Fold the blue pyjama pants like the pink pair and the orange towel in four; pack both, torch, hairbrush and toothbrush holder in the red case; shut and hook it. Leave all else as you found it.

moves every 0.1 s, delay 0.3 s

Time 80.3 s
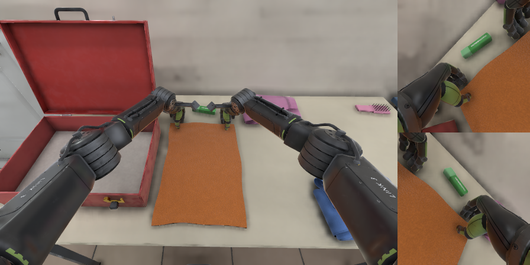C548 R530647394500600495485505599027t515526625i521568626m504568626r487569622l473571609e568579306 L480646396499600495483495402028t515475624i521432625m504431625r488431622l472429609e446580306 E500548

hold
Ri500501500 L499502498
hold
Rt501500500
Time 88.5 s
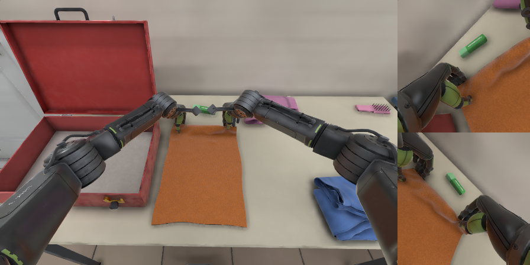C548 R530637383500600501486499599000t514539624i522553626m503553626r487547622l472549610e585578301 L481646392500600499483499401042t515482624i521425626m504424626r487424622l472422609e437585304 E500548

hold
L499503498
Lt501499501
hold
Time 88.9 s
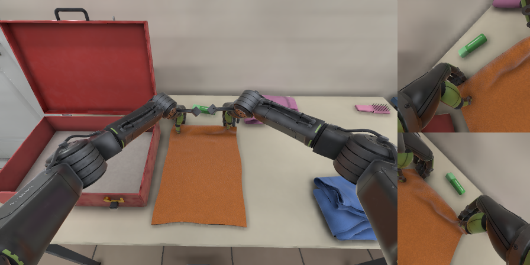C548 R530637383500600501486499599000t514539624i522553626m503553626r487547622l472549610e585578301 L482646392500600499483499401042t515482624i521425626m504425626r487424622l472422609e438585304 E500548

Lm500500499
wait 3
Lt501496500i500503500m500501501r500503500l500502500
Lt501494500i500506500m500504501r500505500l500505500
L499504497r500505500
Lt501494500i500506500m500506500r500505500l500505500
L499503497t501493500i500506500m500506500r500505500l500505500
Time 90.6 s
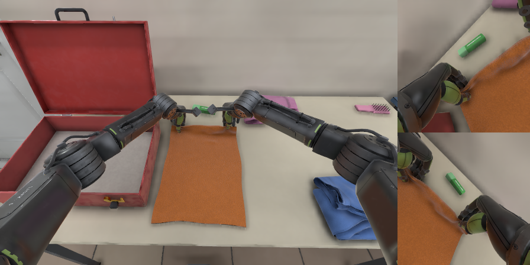C548 R530637383500600501486499599000t514539624i522553626m503553626r487547622l472549610e585578302 L482646391500600498483498401017t514473625i521442626m504440626r487439622l472437609e437586304 E500548

Li500506499m500506500r500506500l501506500
L499503496i500505499m500505500r500506500l501506500
L499503496m500505500r500506500l500506500
L499504496t502487497i499507497m501503498
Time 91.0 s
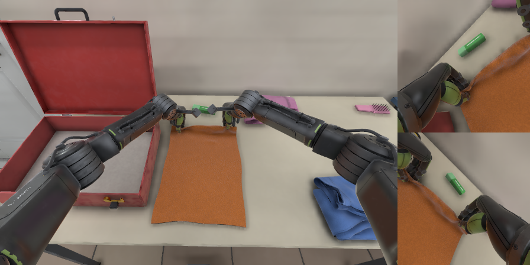C548 R530637383500600501486499599000t514539624i522553626m503553626r487547622l472549610e585578301 L482646390500600499483499401009t514472624i521449626m504447625r487446622l472444609e436586303 E500548

L499504496t504471490i498515493m501507496
Lt507457479i497523488m501510493
Lt507458478i497524487
Lm500512493
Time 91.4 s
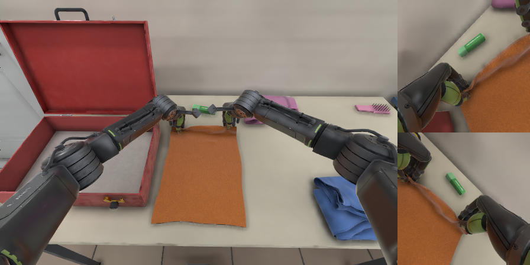C548 R530637383500600501486499599000t514539624i522553626m503553626r487547622l472549610e585578301 L482646390500600499483499401003t514470624i521452625m504451625r487453622l472451610e436586303 E500548

Lt507459478i496525486m499513493
hold
Lt507458478
Lm500514493
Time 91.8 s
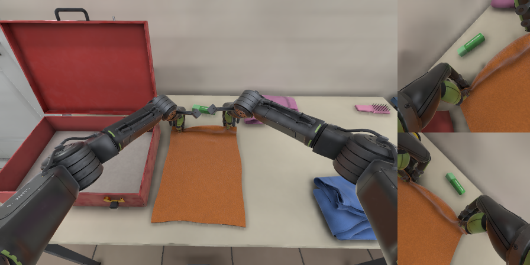C548 R530637383500600501486499599000t514539624i522553626m503553626r487547622l472549610e585578302 L482647390500600499483499401000t514467623i521451625m506451625r487453622l472451610e435586303 E500548

hold
R500498499 L498500496t507458477m501515492
R500497498 L498495494t507457477
R500495496501500500500 L498489491501500500500
R499492493 L498481488502500499500
R499490491501500501500 L497477485503500499500
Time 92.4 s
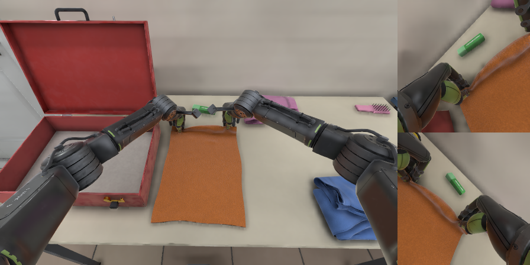C548 R530637383500600501486499599000t514539624i522553626m503553626r487547622l472549610e585578302 L482646390500600499483499401000t514466624i522451625m504451626r487453622l472451610e435586303 E500548

R500488490502500501500 L498477484503500499500
R500487489503500500500e510494497 L498478484503500500500
R499484487503499500500 L499479483503500500500
R499481485503499500500 L499480482503500499500
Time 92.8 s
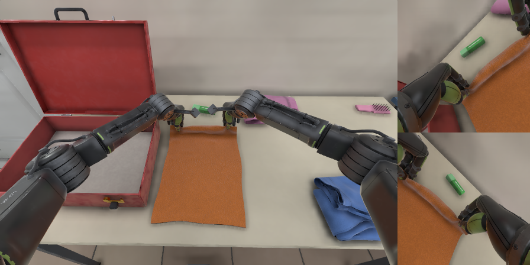C548 R530634380500600502486498599000t514539624i522553626m503553626r487547622l472549610e588578300 L481640385501600501483502401000t514466624i522451625m503451626r487453622l472451610e427587301 E500548

R499480483503500501500 L498481481503500499500
R499480482503500501500 L498482480503500499500
R500481481504500500500 L499483480503500499500
R499483481504500500500 L499484480503500500500e487497495
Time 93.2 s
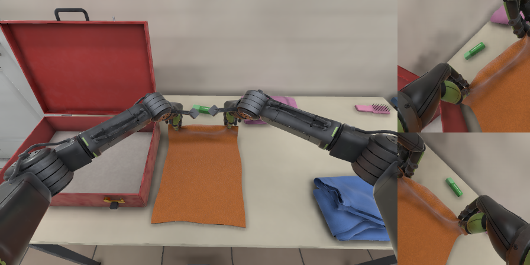C548 R530628375499600507485493599000t514539624i522553626m503553626r487547622l472549610e593576298 L480631378501600506483507402000t514465624i522450625m503451626r487453622l472451610e419587298 E500548

R499485480503500501500 L499485480504500500500e487497495
R499486480503500501500 L498486480504500499500
R499487479504500501500 L498487479504500499500
R499487478504500500500 L498487479504500499500
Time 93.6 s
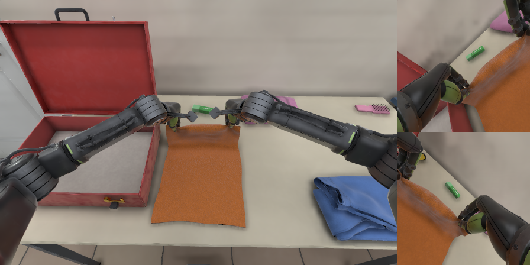C548 R530621369499599512485488598000t514539624i522553626m503553626r487547622l472549610e599574296 L480625371502599511483511402000t514465624i522450625m503451626r487453622l472451610e413586295 E500548

R499488476504500500500 L499487478504500499500
R499489475504500501500e509498493 L499488478504500499500
R500490475504500501500e509497493 L499489478504500500500
R499490477504500500500 L499491480503500500500
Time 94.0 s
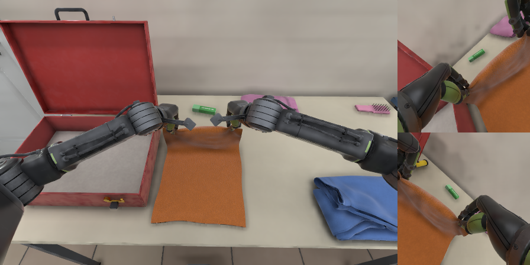C548 R529615360497598518486482597000t514539624i522553626m503553626r487547622l472549610e604574292 L479618362503598518484519403000t514465624i522450626m503451626r487453622l472451610e407586292 E500548

R499493478503500500500 L499493481503500499500
R499495482502500500500 L499494485503500499500
R500495487502500500500 L499495489
R500497493 L500497494501500500500
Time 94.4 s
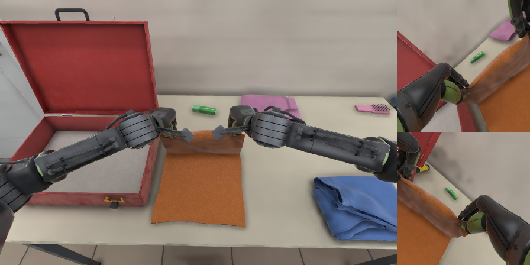C548 R529610350496597525486475596000t514539624i522553626m503553626r487547622l472549610e607574289 L479614353504597524484524404000t514465624i522450626m503451626r487453622l472451610e403587288 E500548

hold
hold
hold
hold
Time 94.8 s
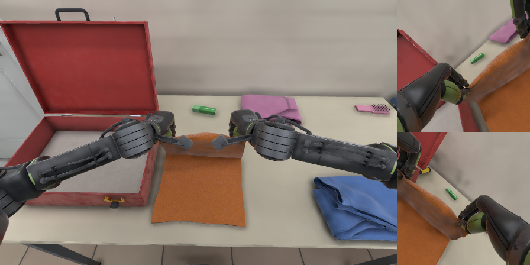C548 R529609345496596527486472595000t514539624i522553626m503553626r487547622l472549610e609574288 L479612349505596527484527405000t514465624i522450626m503451626r487453622l472451610e401588286 E500548

hold
hold
hold
hold
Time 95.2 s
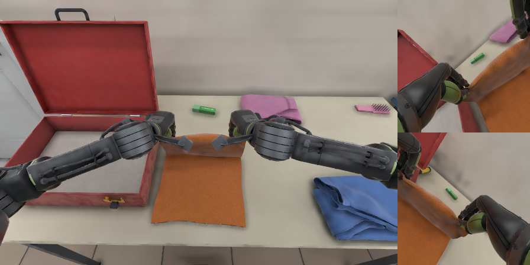C548 R529609344496596527486473595000t514539624i522553626m503553626r487547622l472549610e609574288 L479613349505596527484527405000t514465624i522450626m503451626r487453622l472451610e401588286 E500548

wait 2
R500500494502500500500 L500500495501500500500
R499502489503500501500 L499501490502500500500
R499506483504500501500 L499503485504500499500
R499507480505500500500 L499503482505500499500e493504490
R500509478505500500500 L500505480505500499500
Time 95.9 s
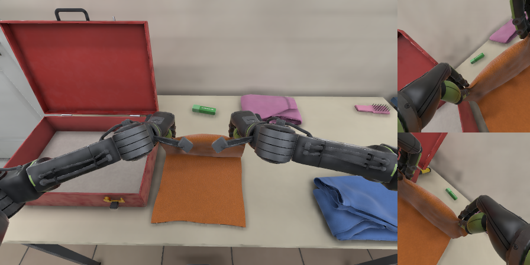C548 R529609343496596529486471595000t514539624i522553626m503553626r487547622l472549610e609575287 L479613348505596528484528405000t514465624i522450626m503451626r487453622l472451610e401588286 E500548

R500509479505500501500 L500506481505500499500
R499509479505500501500 L499507481505500499500
R499510479505500500500e502510492 L499506482505500499500
R499510480505500500500 L499507482505500499500
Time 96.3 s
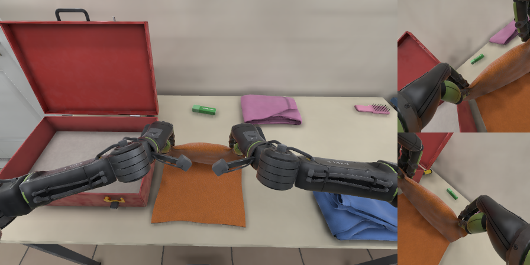C548 R528613335495593535487464592000t514539624i522553626m503553626r487547622l472549610e611579284 L479615341506594534484535408000t514465624i522450625m503451626r487453622l472451610e399591282 E500548

R499510480505500501500 L499508482505500499500
R500511480505500501500 L500508482505500499500
R500512481505500501500 L500509482505500499500
R500512481505500500500 L499510483506500499500e496507486
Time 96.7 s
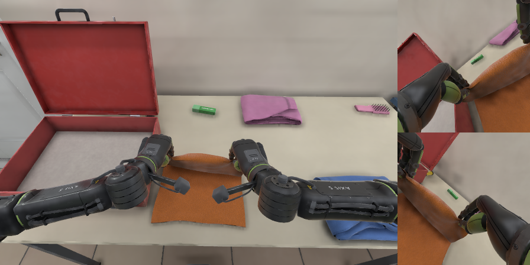C548 R528617327494590542487457589000t514540624i522553626m503553626r487547622l472549610e611584280 L478618334507591541485542411000t514465624i522450626m503451626r487453622l472451610e397594276 E500548

R499513481506500501500 L499510483506500499500e496507486
R499514482506500501500 L499511483506500499500e497507485
R500514482506500501500 L499512483505500499500
R500514482505500500500 L499513484505500499500
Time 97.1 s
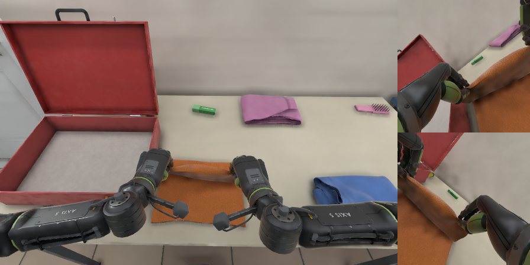C548 R528622320493587548487451586000t514540624i522553626m503553626r487547622l472549610e612590275 L478622328508587548485549414000t514464623i522450626m503451626r487453622l472451610e395598270 E500548

R500515482505500500500e498510490 L499514484506499499500
R499514482506500501500e498510491 L499513483506499499500
R499514482506500501500 L500513483506500499500
R500514483506500501500 L500513483506500499500
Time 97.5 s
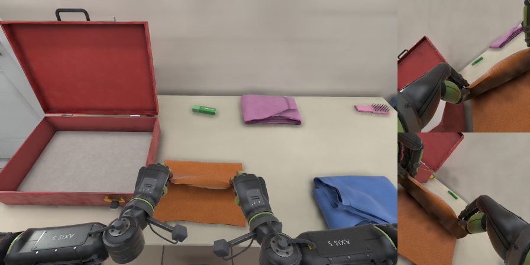C548 R528628312492582556488443581000t514540624i522554626m503553626r487547622l472549610e612596269 L478628320509582556486557419000t514464623i522450626m503451626r487453622l472451610e394601263 E500548

R500514483506500501500 L500513483505500499500
R500514482505500501500 L500513483505500499500
R500514483505500501500 L500512483506500499500
R501512485505500501500 L500512484505500499500
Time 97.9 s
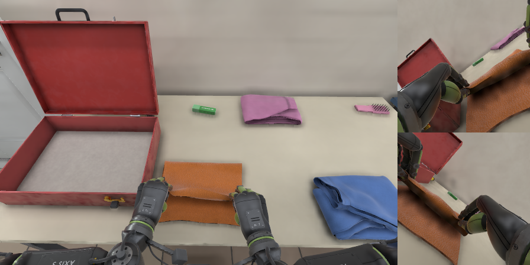C548 R528634306491577563489437576000t514540624i522554626m503553626r487547622l472549610e611600264 L478633314510578562487563424000t514464623i522450626m503451626r487453622l472451610e393605256 E500548

R500511486505500500500 L500510487504500499500
R500509490503500500500 L500507490503500499500
R500506493502500500500 L499505493502500499500
hold
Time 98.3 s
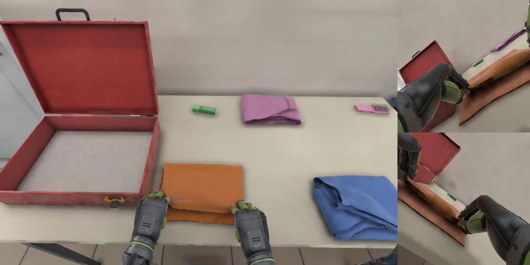C548 R528640298490571569490430571000t514540624i522554626m503553626r487547622l472549610e609604259 L478639307512572569488570429000t514464623i522450626m503451626r487453622l472451610e394607250 E500548

hold
L500500500
Le501500504
Re500498504
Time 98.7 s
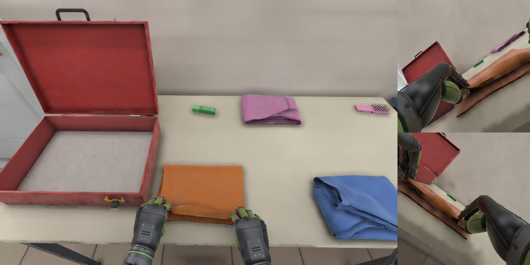C548 R528642296490569571490428568000t514540624i522554626m503553626r487547622l472549610e608606257 L478641304512570571488572431000t514464623i522450626m503451626r487453622l472451610e394608248 E500548

L500499500501500500500
hold
hold
hold
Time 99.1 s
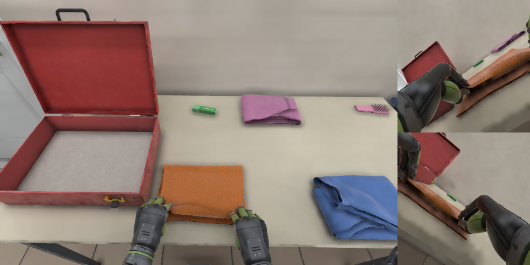C548 R528642296490569571490428568000t514540624i522554626m503553626r487547622l472549610e608606258 L478641304512570571488572431000t514464623i522450626m503451626r487453622l472451610e394608249 E500548

hold
R500500500 L501500501
R500501501 L501500502
hold
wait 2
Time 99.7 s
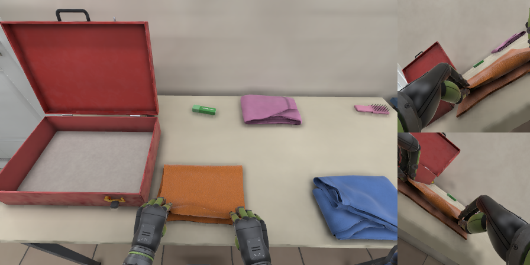C548 R528642296490569571490428569000t514540624i522554626m503553626r487547622l472549610e608606258 L478641304512569571488572432000t514464623i522450626m503451626r487453622l472451610e394608249 E500548

Rt506537478i497476488m502488493r500502500l500502500 Lt506463481i496523488m502512493r500499500l500498500
Rt503520490i498489494m501496496r500508500l499508501 Lt503478491i498508496m501502496r500492500l499492501
Rt501499499i499504499m500506499r500512500l500513500 Lt501498499i499493499m500489500r500487500l499487500
Rt500490501i499509499m499509500r500514500l500513500 Lt500507501i499488500m499487500r500485500l500486500
Rt501488501i500509499m500509500r500509499 Lt501510502i500488499m500489499r500491499
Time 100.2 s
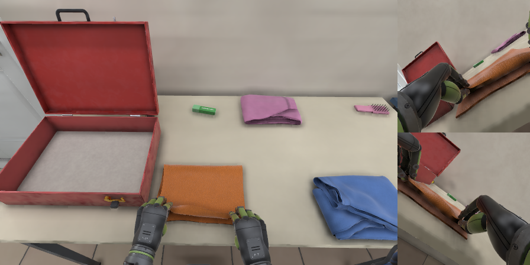C548 R528643296490569571490428569000t514540624i522554626m504554626r487547622l472549610e608606258 L478641305512569571488572432000t514464623i522450626m504451627r487453622l472451609e395608249 E500548

Rr500506500l501505499 Lt501510502i500491499r500495500l501495499
Rt500497500i500502500m500501500 Lt500503500i500498499m500499499
Li500502500
Rl500501500 Lt500498500
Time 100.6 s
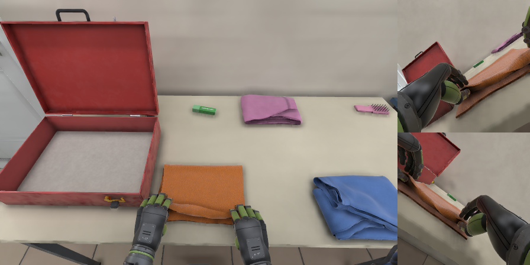C548 R528643296490569571490428569010t515535624i521560625m504561625r487560622l472562610e608606258 L478641305512569571488572432011t515465623i521440626m504439626r487439622l471437610e395608249 E500548

hold
Lt500496499m500501500r500504500l500504500
Lt501490497i500503499m500503499r500505500l500505500
R500499499 L500500499t501489497i500504499
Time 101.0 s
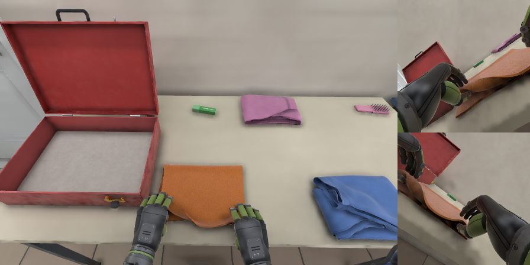C548 R528643296490569571490428569019t515530624i521564625m504564625r487564622l473565609e608606258 L478641305512569571488572432019t515471624i521436625m504436625r487436622l472434609e395608249 E500548

R499499497 L501499497t500494498i500503499
R499500494 L502499493t500499500i499500500
R498500492 L503499490t499502501i500499500r500501500
R498499491 L504499488t499503502i500498501m500500501
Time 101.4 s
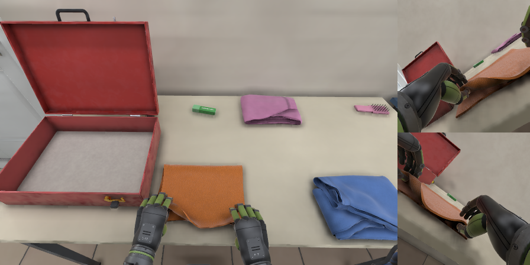C548 R528643296490569571490428569019t515530624i521564625m504563625r487564622l473566609e608606258 L478642304512569571488572432008t516462622i521439624m504439624r487441622l472439609e395608249 E500548

R498499490 L504499488t500503502l500501500
R498499490 L503499488r500501500
R498499491 L503499488t500501500i500501500m500501500r500502500l500502500
R498499491 L502499488l500502500
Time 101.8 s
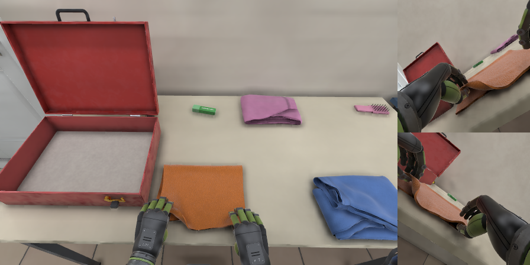C548 R527643293490569571490428569019t515530624i521564625m504563625r487564622l473566609e607607257 L479641301512569571488572432008t516462623i521439624m504439624r487441622l472439609e395609247 E500548

R499500491 L502499488t500505500i500499500m500498500r500493500l500494500
R499499491 L502499488m500497500r500493500
R498499491 L502499488
R498499490 L502499488
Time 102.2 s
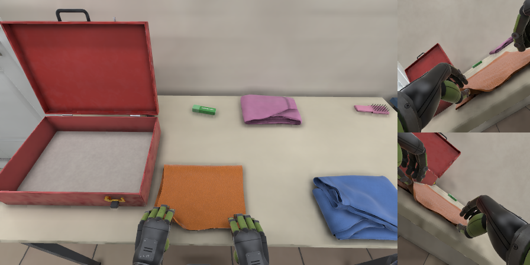C548 R526642289490569571490428569019t515530624i521564625m504563625r487564622l473566609e606609254 L481641295512569571488572432011t515465624i521438625m504440625r487443622l472441609e396611244 E500548

R498499491e497503499 L502499488e503503497
R498498492e498503498 L501499489
R499499493e500503493 L501499491
R500499494e501502490 L501499493
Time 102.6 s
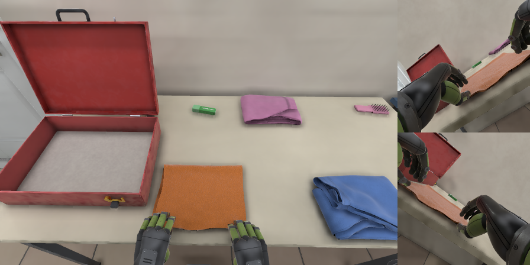C548 R525642285490569571490428569019t515530624i521564625m504563625r487564622l473566609e605610252 L481641291512569571488572432017t515469624i521437625m504437625r487437622l472435609e397612241 E500548

R500499495e502501490 L501499494
Re501500493 L500500496
hold
hold
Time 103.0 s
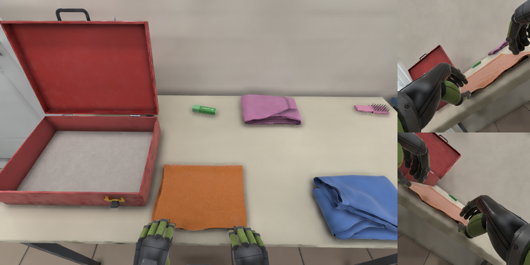C548 R525642281490569571490428569019t515530624i521564625m504563625r487564622l473566609e605611250 L482640286512569571488572432017t515469624i521437625m504437625r487436622l472435609e398612240 E500548

hold
hold
B499500500
B491500500
B477500500
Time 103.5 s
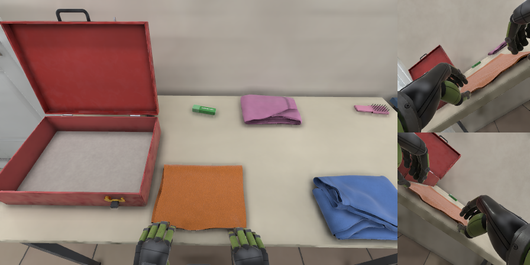C548 R525642281490569571490428569019t515530624i521564625m504563625r487564622l473566609e605611248 L482641285512569571488572432017t515469624i521437625m504437625r487436622l472435609e398612239 E500548

B464500500
B457500500
B458500500
B468500500
